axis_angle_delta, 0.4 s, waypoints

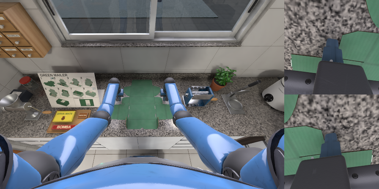R 620 -206 21, 0 0 -100, 0 -100 0, 0. L 622 191 22, 0 0 -100, 0 -100 0, 0. Base. Head -1 56. Camera 102 -1 850, 57 -1 -82, -1 -100 0

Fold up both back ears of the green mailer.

right position: 0.1 1.0 -0.6; gripper: 0.1
left position: 0.1 -1.0 -0.6
base: 0.0 0.0 0.0
